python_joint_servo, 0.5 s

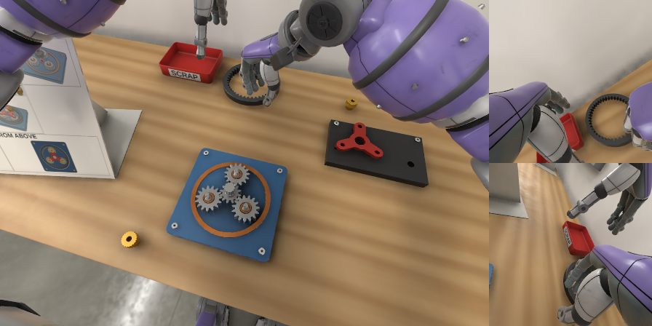R joints 96 18 -66 100 59 -74 19, 508 82 98, -1 -1 -100, 58 81 -2, 31, tips 15 24 125, 21 69 126, 4 70 126, -13 70 122. L joints 95 47 -49 111 52 -93 48, 562 193 172, 0 0 -100, -100 0 0, 96, tips 15 12 123, 21 -106 124, 4 -106 126, -12 -107 122. Torso joints 398. Base. Head 15 60. Camera 162 18 421, 49 13 -86, 26 -96 0
right.servo_j([1.670, 0.322, -1.150, 1.742, 1.027, -1.299, 0.323])
right.gripper.move(0.031)
right.move_thumb(0.015, 0.024, 0.125)
right.move_index(0.021, 0.069, 0.126)
right.move_middle(0.004, 0.070, 0.126)
right.move_ring(-0.013, 0.070, 0.122)
left.servo_j([1.651, 0.829, -0.859, 1.937, 0.908, -1.617, 0.837])
left.gripper.move(0.096)
left.move_thumb(0.015, 0.012, 0.123)
left.move_index(0.021, -0.106, 0.124)
left.move_middle(0.004, -0.106, 0.126)
left.move_ring(-0.012, -0.107, 0.122)
torso.move(0.398)
base.move(0.000, 0.000, 0.000)
head.move(0.267, 1.043)

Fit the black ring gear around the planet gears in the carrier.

right.servo_j([1.674, 0.227, -1.170, 1.403, 0.954, -1.164, 0.275])
right.gripper.move(0.026)
right.move_thumb(0.015, 0.026, 0.124)
right.move_index(0.021, 0.068, 0.126)
right.move_middle(0.004, 0.068, 0.125)
right.move_ring(-0.013, 0.068, 0.122)
left.servo_j([1.653, 0.829, -0.858, 1.938, 0.910, -1.619, 0.837])
left.move_middle(0.004, -0.106, 0.125)
left.move_ring(-0.013, -0.107, 0.122)
